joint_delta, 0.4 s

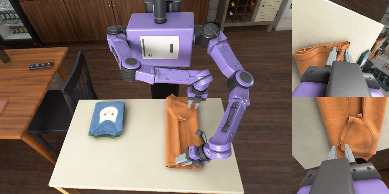R joints 90 -21 79 77 -54 -106 128, 317 187 36, 1 -13 -99, 6 -99 13, 28. L joints 67 33 109 60 -47 -81 42, 634 132 31, 4 -67 -74, 4 -74 67, 26. Torso joints 654. Base. Camera 981 100 894, -63 -16 -76, -14 99 -9

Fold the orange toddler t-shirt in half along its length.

R500543535547455554482500 L549522469532466449576500 T497
